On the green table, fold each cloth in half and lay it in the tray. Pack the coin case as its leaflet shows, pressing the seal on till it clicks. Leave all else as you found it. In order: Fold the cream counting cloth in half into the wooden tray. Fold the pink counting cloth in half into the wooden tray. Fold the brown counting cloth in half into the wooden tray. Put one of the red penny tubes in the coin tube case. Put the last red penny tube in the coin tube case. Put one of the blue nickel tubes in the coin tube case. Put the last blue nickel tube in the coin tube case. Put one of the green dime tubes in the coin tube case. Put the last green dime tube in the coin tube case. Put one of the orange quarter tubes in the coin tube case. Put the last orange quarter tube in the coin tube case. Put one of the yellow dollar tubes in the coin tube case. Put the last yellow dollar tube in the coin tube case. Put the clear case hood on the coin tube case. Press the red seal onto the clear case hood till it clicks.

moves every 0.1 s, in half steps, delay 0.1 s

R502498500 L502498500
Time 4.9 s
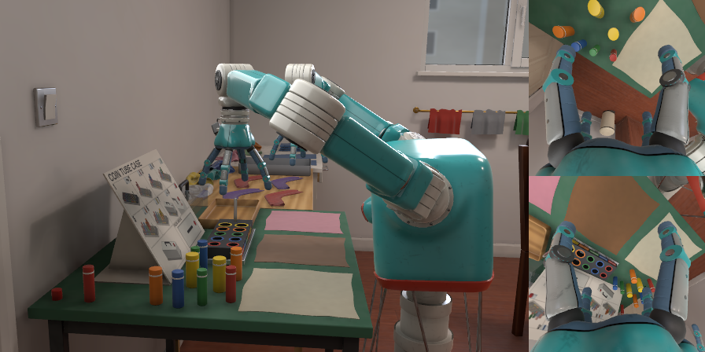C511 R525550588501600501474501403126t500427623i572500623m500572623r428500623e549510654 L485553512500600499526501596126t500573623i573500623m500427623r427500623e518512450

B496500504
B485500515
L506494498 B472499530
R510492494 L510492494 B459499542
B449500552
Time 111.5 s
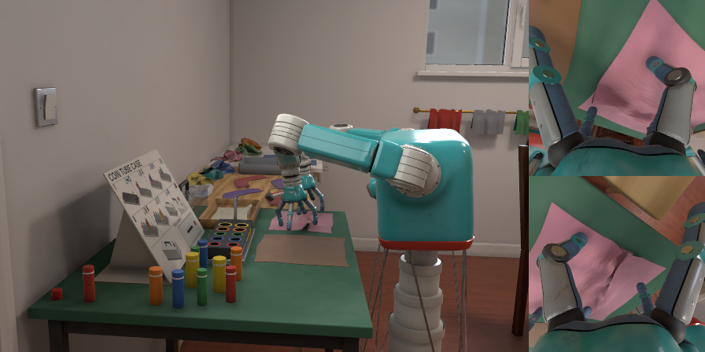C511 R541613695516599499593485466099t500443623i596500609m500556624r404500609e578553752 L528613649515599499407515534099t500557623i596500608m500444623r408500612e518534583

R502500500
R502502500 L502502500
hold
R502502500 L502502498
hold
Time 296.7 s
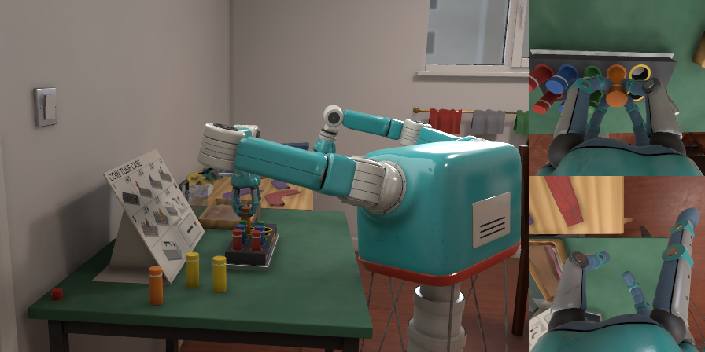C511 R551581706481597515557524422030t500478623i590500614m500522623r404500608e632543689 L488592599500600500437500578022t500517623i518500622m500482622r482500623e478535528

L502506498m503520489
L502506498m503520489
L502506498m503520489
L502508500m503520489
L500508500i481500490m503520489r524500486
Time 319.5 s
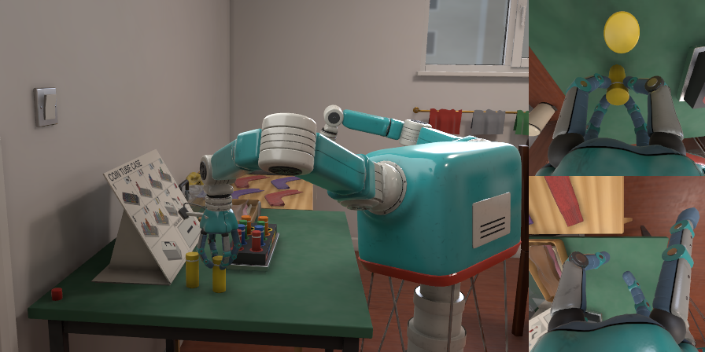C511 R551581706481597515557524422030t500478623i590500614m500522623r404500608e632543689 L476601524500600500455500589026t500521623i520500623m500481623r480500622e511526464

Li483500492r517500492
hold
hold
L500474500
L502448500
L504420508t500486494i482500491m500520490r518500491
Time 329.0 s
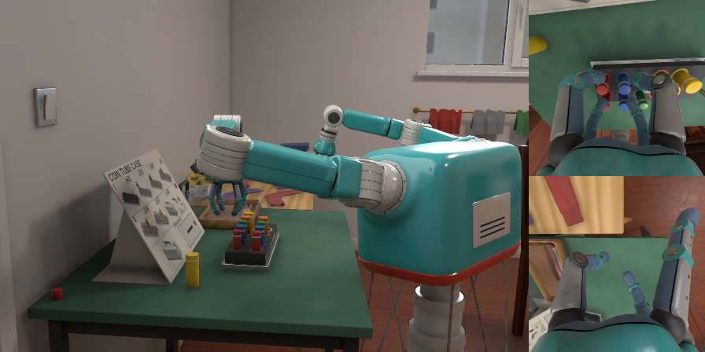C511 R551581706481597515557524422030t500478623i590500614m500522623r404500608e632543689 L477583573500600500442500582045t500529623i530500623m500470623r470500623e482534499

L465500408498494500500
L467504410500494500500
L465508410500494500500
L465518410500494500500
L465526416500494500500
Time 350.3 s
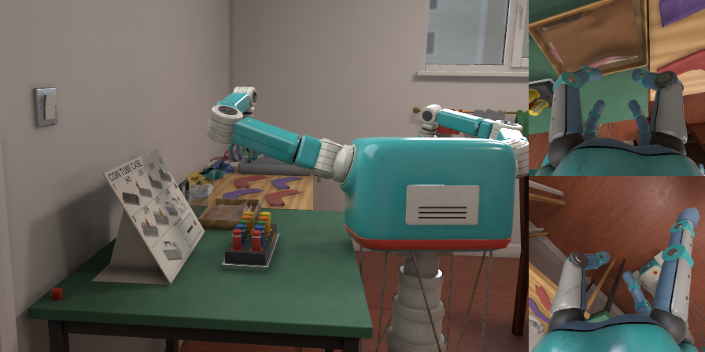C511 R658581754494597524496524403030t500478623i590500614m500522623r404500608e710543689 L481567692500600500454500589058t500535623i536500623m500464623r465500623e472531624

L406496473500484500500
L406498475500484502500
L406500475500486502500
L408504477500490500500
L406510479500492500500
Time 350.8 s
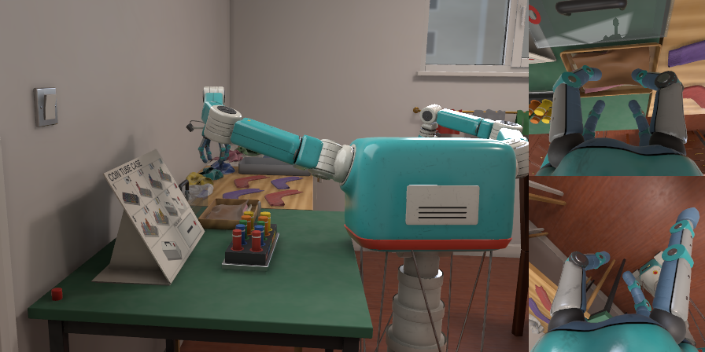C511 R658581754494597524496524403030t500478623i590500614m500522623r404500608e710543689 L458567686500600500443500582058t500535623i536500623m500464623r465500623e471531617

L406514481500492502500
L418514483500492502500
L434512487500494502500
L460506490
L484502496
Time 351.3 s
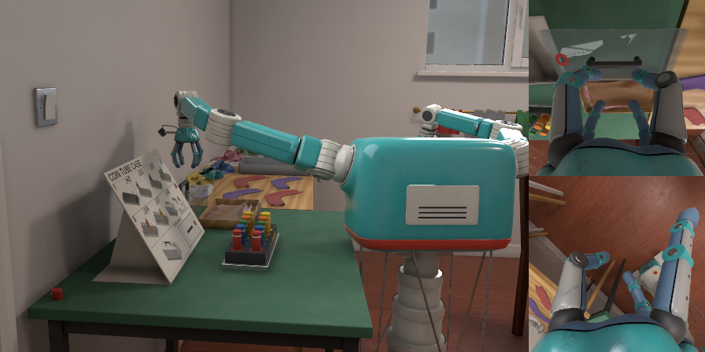C511 R658581754494597524496524403030t500478623i590500614m500522623r404500608e710543689 L434571681500600500437500577058t500535623i536500623m500464623r465500623e471533621

hold
hold
L500496498500498500500
hold
hold
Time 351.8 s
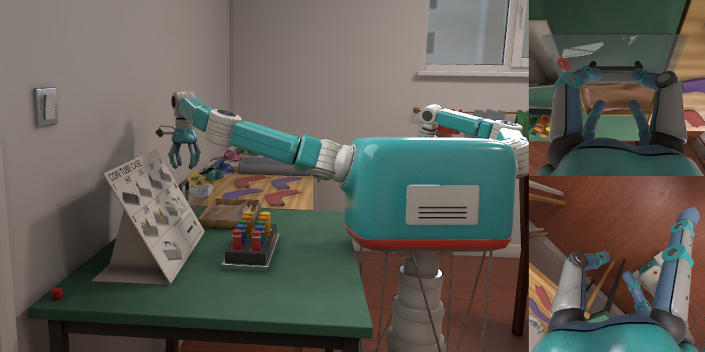C511 R658581754494597524496524403030t500478623i590500614m500522623r404500608e710543689 L432571680500600500436500577058t500535623i536500623m500464623r465500623e471533621

hold
hold
L496506496
L492518496
L490530494e500498494
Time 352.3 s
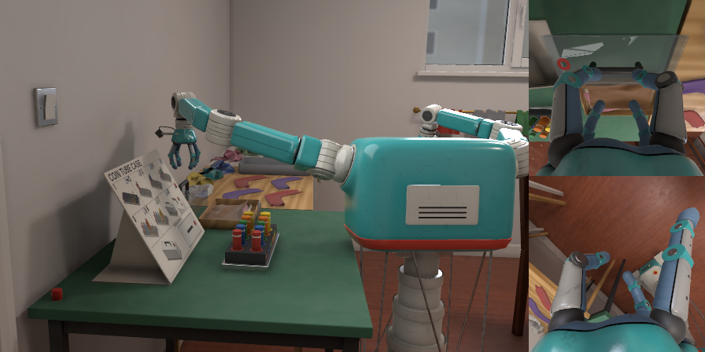C511 R658581754494597524496524403030t500478623i590500614m500522623r404500608e710543689 L432572680500600500436500577058t500535623i536500623m500464623r465500623e471534621

L490536494502500500500
L494538496
L498540498
L500534498
L502526498
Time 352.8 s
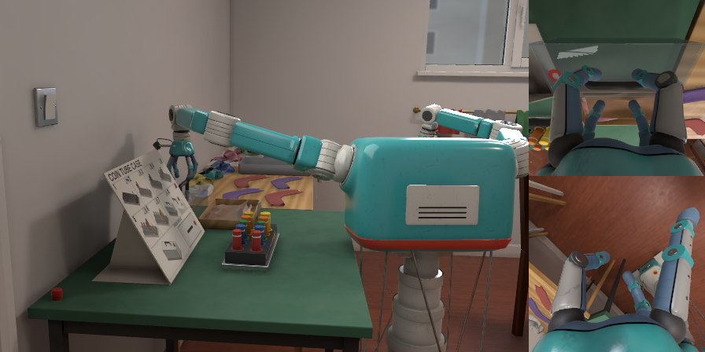C511 R658581754494597524496524403030t500478623i590500614m500522623r404500608e710543689 L430582680500600500436500577058t500535623i536500623m500464623r465500623e470534620

L500512498
hold
hold
hold
hold
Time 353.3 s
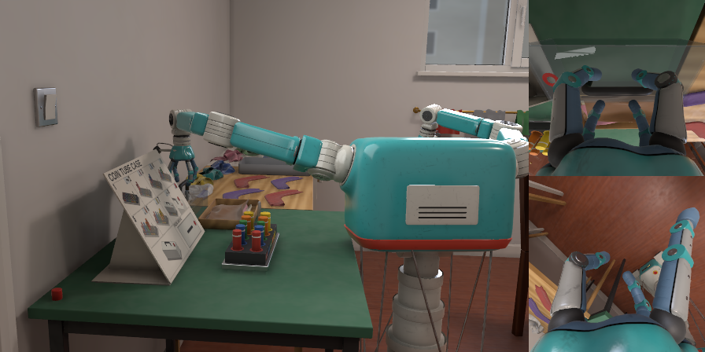C511 R658581754494597524496524403030t500478623i590500614m500522623r404500608e710543689 L430586680500600500436499577058t500535623i536500623m500464623r465500623e470535619

hold
hold
hold
hold
L502502498
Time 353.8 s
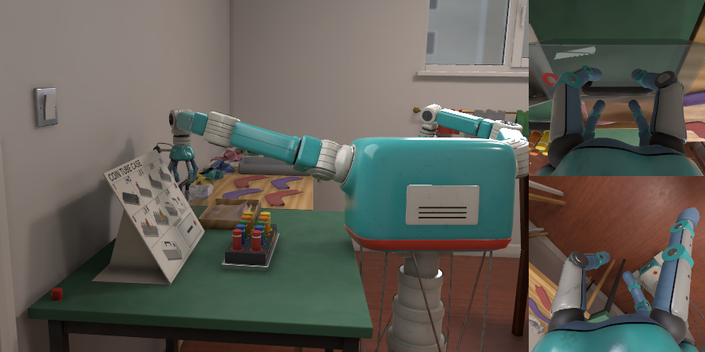C511 R658581754494597524496524403030t500478623i590500614m500522623r404500608e710543689 L430586680500600500436499577058t500535623i536500623m500464623r465500623e470535619

L502506498498498498500
L500506498
L500502500500500500500
hold
hold
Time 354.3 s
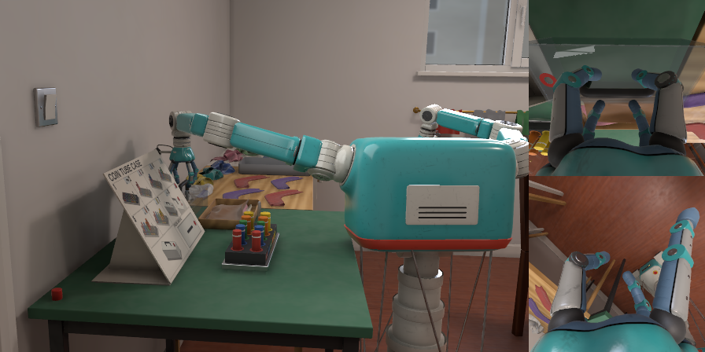C511 R658581754494597524496524403030t500478623i590500614m500522623r404500608e710543689 L431587680500600500436500577058t500535623i536500623m500464623r465500623e470535620

Lt500496500i495500500m500504500r505500500
Lt500495500m500505500r506500500
Lt500495500i495500500m500505500
Lt500495500i494500500m500505500r506500500
Lt500495500i495500500m500505500r506500500
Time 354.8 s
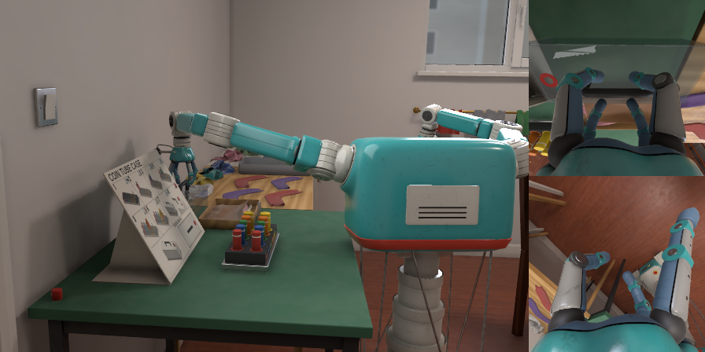C511 R658581754494597524496524403030t500478623i590500614m500522623r404500608e710543689 L430587680500600500436500577048t500530623i531500623m500469623r470500623e470535620

Lt500495500i494500500m500505500r506500500
Lt500495500i494500500m500505500r506500500
Lt500495500i494500500m500505500r506500500
Lt500495500i494500500m500505500r506500500
Lt500495500i494500500m500505500r506500500
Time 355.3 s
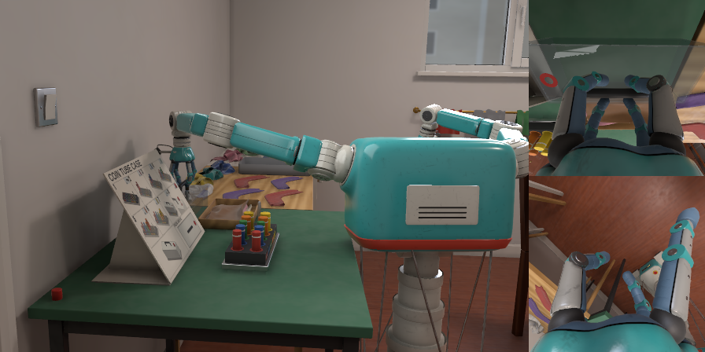C511 R658581754494597524496524403030t500478623i590500614m500522623r404500608e710543689 L430587680500600500436500577034t500523623i523500623m500476623r478500624e470535620

Lt500495500i494500500m500505500r502500499
Lt500495500i494500500m500505500r501500499
Lt500495500i494500500m500505500
Lt500495500i494500499m500501499
Lt500497500i498500499m500500499
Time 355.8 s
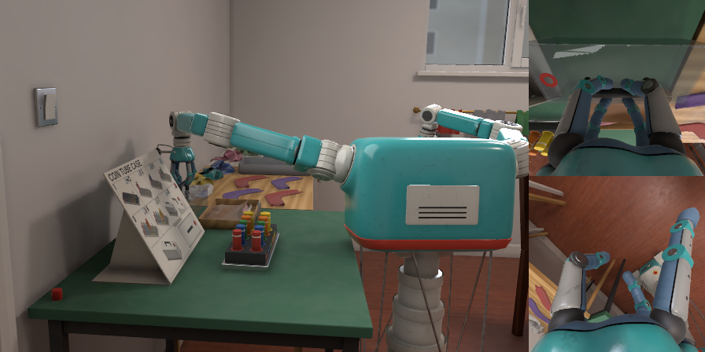C511 R658581754494597524496524403030t500478623i590500614m500522623r404500608e710543689 L431587680500600500436500577022t500516623i516500624m500480624r479500624e470535620

Lt500489494i482500490m500519490r519500491
Lt500481487i470500479m500532480r532500480
Lt500479485i469500476m500534477r533500477
Lt500481487i470500478m500532479r531500479
L500494498i471500478
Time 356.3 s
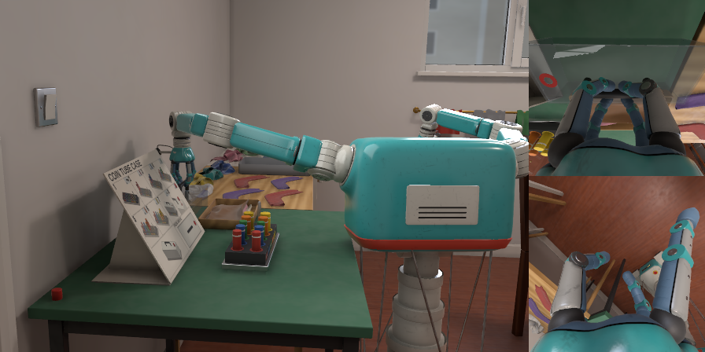C511 R658581754494597524496524403030t500478623i590500614m500522623r404500608e710543689 L430587680500600500436500577016t500512622i512500622m500483622r482500622e470535620

hold
hold
hold
hold
L502492498
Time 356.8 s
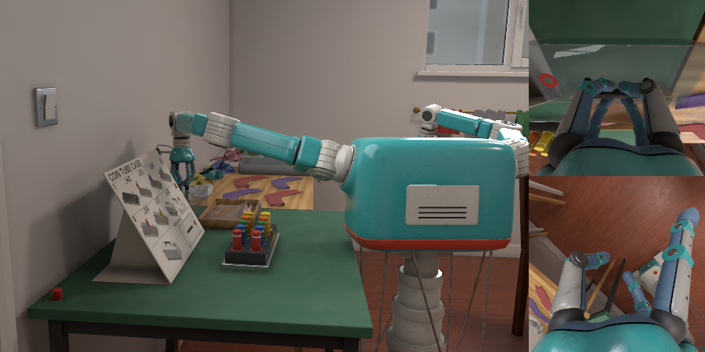C511 R658581754494597524496524403030t500478623i590500614m500522623r404500608e710543689 L430587680500600500436500577016t500512622i512500622m500483622r482500622e470535620

hold
hold
L500494498
hold
hold
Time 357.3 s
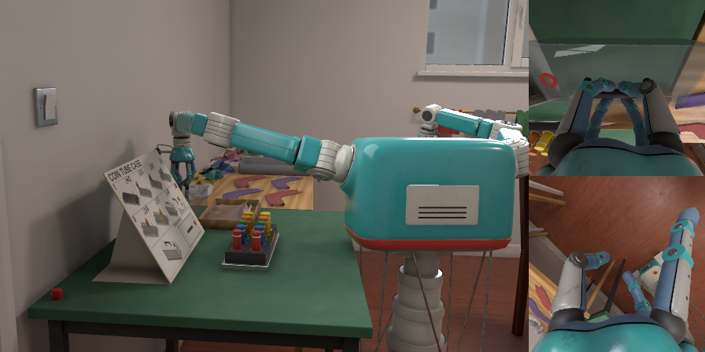C511 R658581754494597524496524403030t500478623i590500614m500522623r404500608e710543689 L430587680500600500436500577016t500512622i512500622m500483622r482500622e470535619

hold
hold
hold
hold
L500488498i471499478r530499479
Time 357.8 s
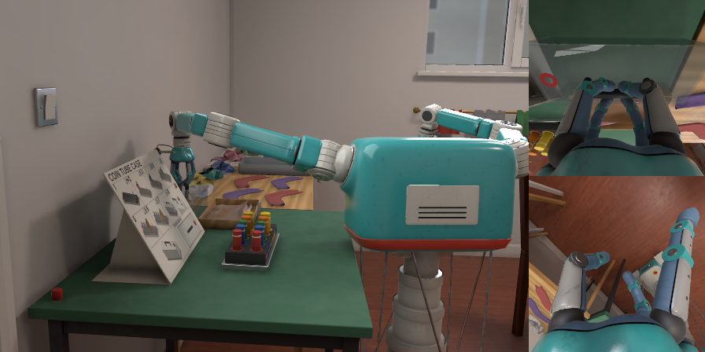C511 R658581754494597524496524403030t500478623i590500614m500522623r404500608e710543689 L430587680500600500436500577016t500512622i512500622m500483622r482500622e470535620

L500480498i471499478r530499479
L502470498i471499478r530499479
L502462498t500480486i470499476m499533476r532499477
L500462498t500478483i467499472m499536472r535499473
L502464498t500475481i464499468m499539468r538499469
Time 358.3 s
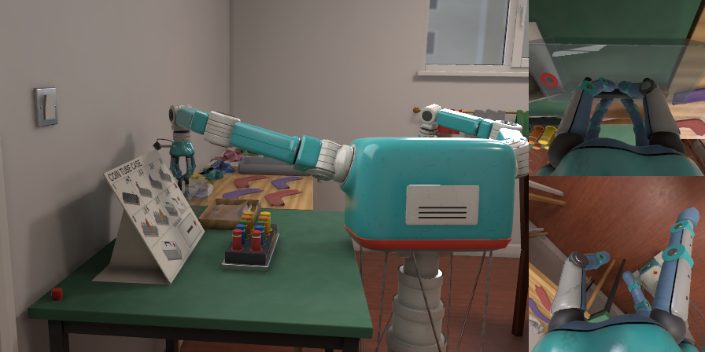C511 R658581754494597524496524403030t500478623i590500614m500522623r404500608e710543689 L430581680500600500436500577016t500512622i512500622m500483622r483500622e470534620

L504464500t500474479i463499465m499540465r539499466
L504464498i463499466r539499467
L506470500i463499466m499540466r539499467
L504476500t500475480i463499466m499539466r539499466
Li463499466m499539466r539499466
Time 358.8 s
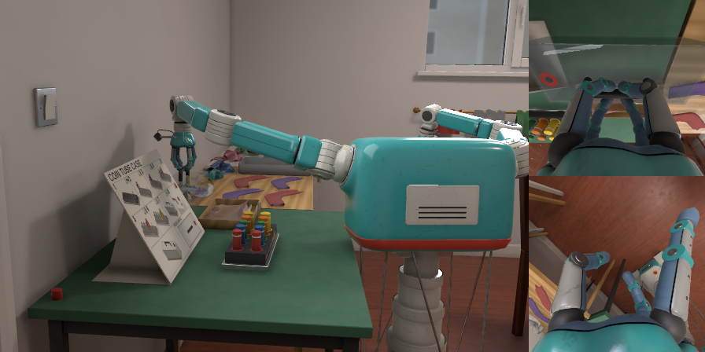C511 R658581754494597524496524403030t500478623i590500614m500522623r404500608e710543689 L431574680500600500436500577015t500512621i512500622m500483622r483500622e471533621

Li463499466m499539466r539499466
Li463499466m499539466r539499466
Li463498466m499539466r539498466
Li463498466m499539466r539498466
Li463498466m499539466r539498466
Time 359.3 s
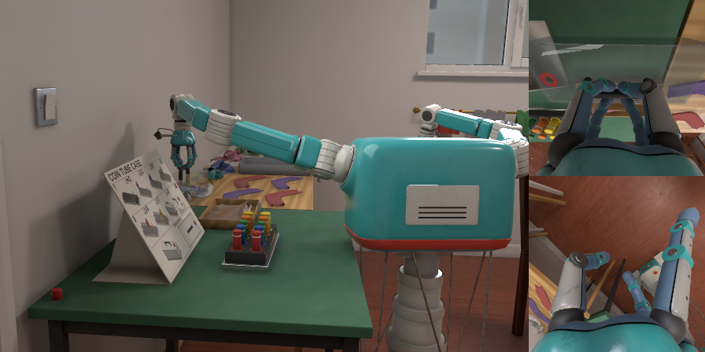C511 R658581754494597524496524403030t500478623i590500614m500522623r404500608e710543689 L431573680500600500436500577015t500512621i512500622m500483622r483500622e471533621

Li463498466m499539466r539498466
L502496498i463498466m499539466r539498466
Li463498466m499539466r539498466
L500496496i463498466m499539466r539498466
Li463498466m499539466r539498466
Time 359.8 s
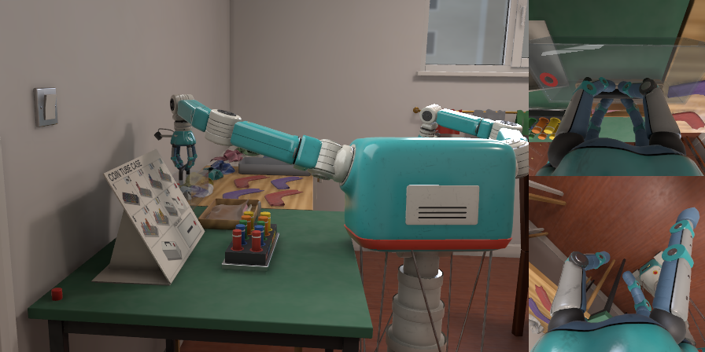C511 R658581754494597524496524403030t500478623i590500614m500522623r404500608e710543689 L432573680500600500436500577015t500512621i512500622m500483622r483500622e471533621

Li463498466m499539466r539498466
Li463498466m499539466r539498466
Li463498466m499539466r539498466
Li463498466m499539466r539498466
Li463498466m499539466r539498466
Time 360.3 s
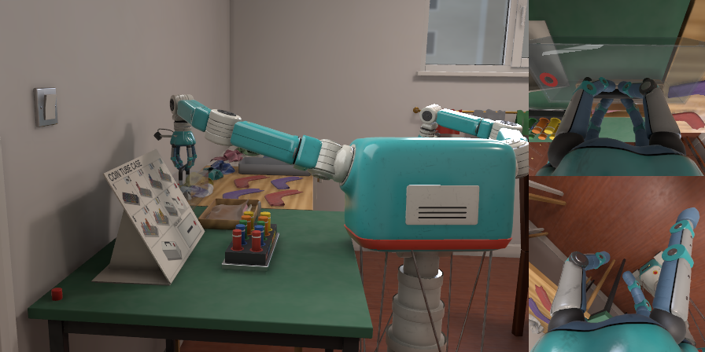C511 R658581754494597524496524403030t500478623i590500614m500522623r404500608e710543689 L431574680500600500436500577015t500512621i512500622m500483622r483500622e471533621

Li463498466m499539466r539498466
L510488502500502500500i463498467m499539466r539498466
L526476506500508502500i463498467m499539466r539498466
L546466510502512502500i463498467m499539466r539498466
L560458514502516500500i463498467m499539466r539498466
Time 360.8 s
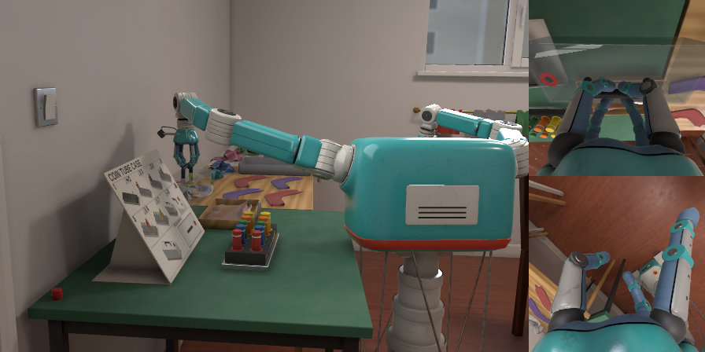C511 R658581754494597524496524403030t500478623i590500614m500522623r404500608e710543689 L435571681499600500439500579015t500512621i512500622m500483622r483500622e471533621

L566458515500524500500i463498467m499539466r539498466
L564466515500530500500i463498467m499539466r539498466
L558474514500534500500t500475481i464498467m499539466r539498466
L554478510500536500500i464498467m499539466r539498466
L550480510500536498500i464498467m499539466r539498466
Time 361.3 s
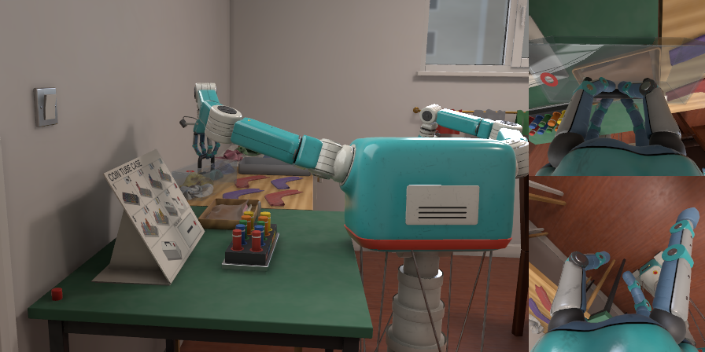C511 R658581754494597524496524403030t500478623i590500614m500522623r404500608e710543689 L450564685499600500458500591015t500512621i512500622m500483622r483500622e471531619

L548480510500536498500i464498467m499539466r539498466
L544482510500536500500i464498467m499539466r539498466
L542484508502536500500i464498467m499539466r539498466
L538486508502536500500i464497467m499539466r539498465
L536486506500536500500i464497467m499539466r539498465
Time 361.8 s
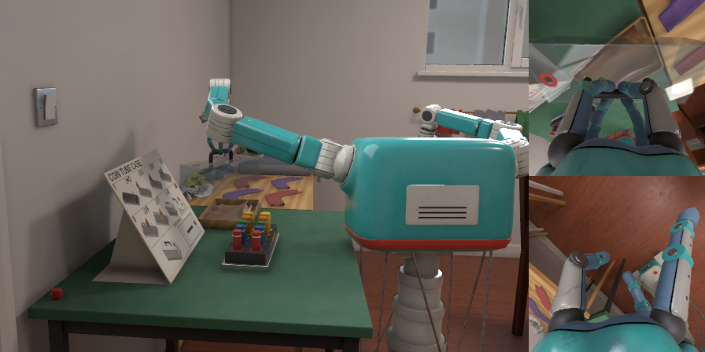C511 R658581754494597524496524403030t500478623i590500614m500522623r404500608e710543689 L463560689500600501494499600015t500512621i512500622m500483622r483500622e472530621

L534486506500536500500i464497467m499539466r539497466
L532486506500536500500i464497467m499539466r539497466
L530486504500536500500i464497467m499539465r539497465
L528486504500534500500i464497467m499539466r539497466
L528488504500534500500i464497467m499539465r539497465
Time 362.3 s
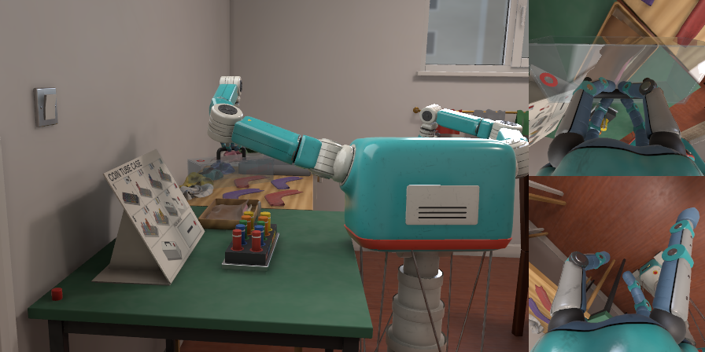C511 R658581754494597524496524403030t500478623i590500614m500522623r404500608e710543689 L471558691500600500524500597015t500512621i512500622m500483622r483500622e472530623

L526488504500536500500i464497467m499539465r539497465e504492506
L526488504502536500500i464497467m499539465r539497465e504490506
R500496498 L526488504502536500500i464497467m499539465r539497465e502498508
L524490504500536498500i464497467m499539465r539497465
L524490502500536500500i464497467m499539465r539497465
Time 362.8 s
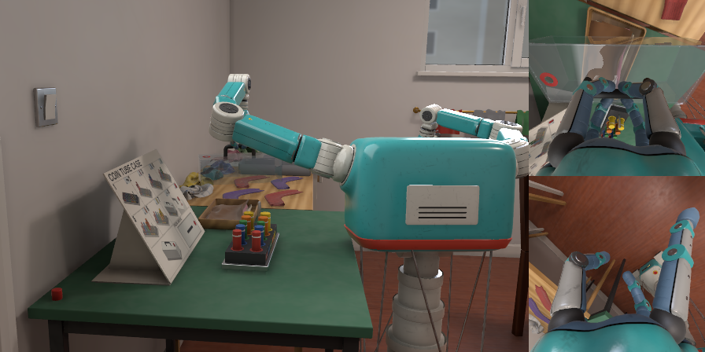C511 R658581754494597524496524403030t500478623i590500614m500522623r404500608e710543689 L479556692500600501558500582015t500512621i512500622m500483622r483500622e473529625

L526490502500534500500t500476481i464497467m499539465r539497465
L526490502500534500500i464497467m499539465r539497465
L526490504500536500500i464497467m499539465r539497465
L526490504500536500500i464497468m499539466r539497465
L520492502502528500500i464497467m499539465r539497465
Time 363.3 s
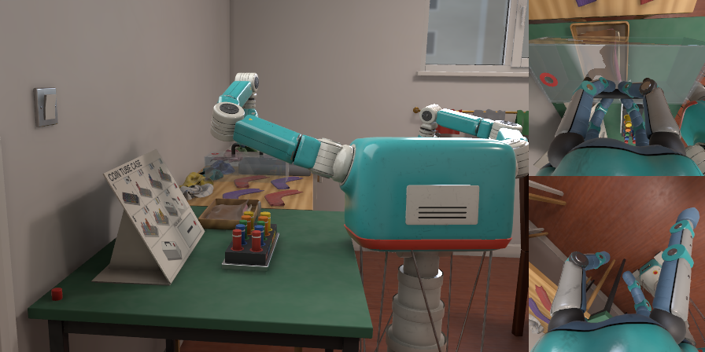C511 R657581754494597524496524403030t500478623i590500614m500522623r404500608e710543689 L485555694500600500580500561015t500512621i512500622m500483622r483500622e473529628

L510494498502514500500i464497468m499539466r539497465
L502494498500504500500i464497468m499539466r539497465
L500494498i464497468m499539466r539497465
Li464497468m499539466r539497465
L506494498500506500500t499476482i464497468m499539466r539497465
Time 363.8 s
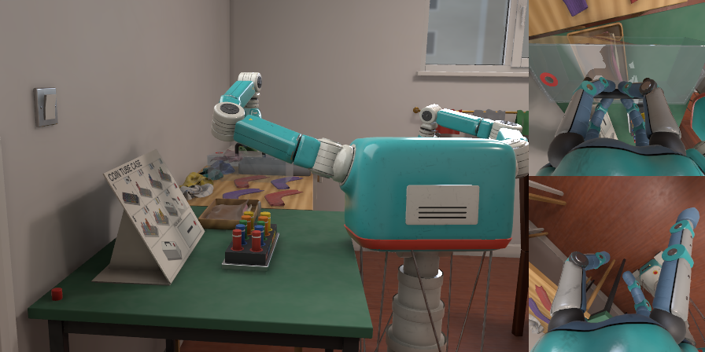C511 R657581754494597524496524403030t500478623i590500614m500522623r404500608e710543689 L488554694500600500587500549015t500512621i512500622m500483622r483500622e474529630

L514492500500520500500i464497468m499539465r539497465
L522490502500532500500i464497468m499539465r539497465
L526490502500536500500i464497468m499539465r539497465
L524492502502536500500i464497468m499539465r539497465
L524492502502536500500i464497468m499539465r539497464
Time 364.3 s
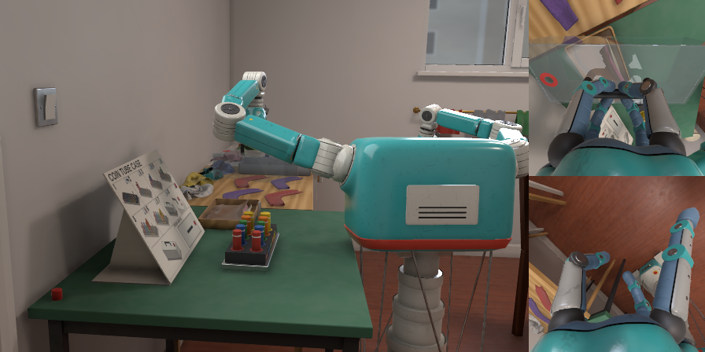C511 R657581754494597524496524403030t500478623i590500614m500522623r404500608e710543689 L492554695500600500596500528015t500512621i512500622m500483622r483500622e474530632

L524492504500536500500i464497468m499539465r539497464
L524492502500536500500i464497468m499539465r539497465
L524492502500536500500i464497468m499539465r539497465
L524492500500536500500i464497468m499539465r539497465
L526492500500534500500i464497468m499539465r539497465e506492510
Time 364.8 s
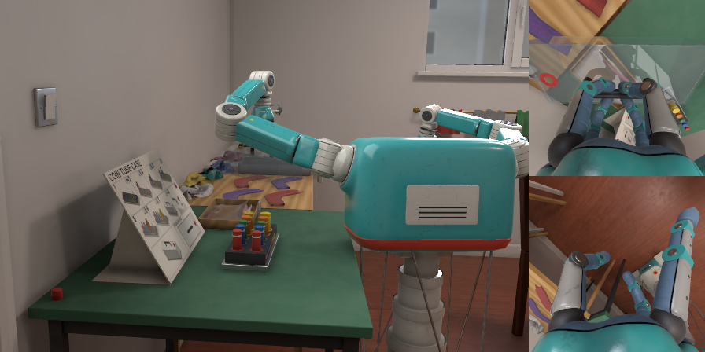C511 R657581754494597524496524403030t500478623i590500614m500522623r404500608e710543689 L499553696500600500600500494015t500512621i512500622m500483622r483500622e475530635

L526492500500534500500i464497468m499539465r539497465
L524492500500536500500i464497468m499539465r539497465
L524494500500536500500i464497468m498539465r539497465e506494510
L526494500500536500500i464497468m498539465r539497465e506490506
L528492498502536498500i464497468m498540465r539497465
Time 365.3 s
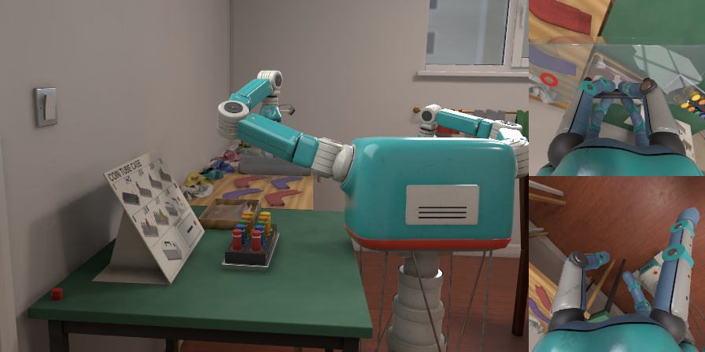C511 R657581754494597524496524403030t500478623i590500614m500522623r404500608e710543689 L505553697500600499592500461015t500512621i512500622m500483622r483500622e477529638

L526492498502534500500i464497468m498540465r539497465
L526492498500534500500i464496468m498540465r539497465
L528492498500536500500i464496468m498540465r539497465e508490510
L528492498500536500500i464496468m498539465r539497465e508488508
L526492496500536500500i464496468m498540465r539497465e508492510
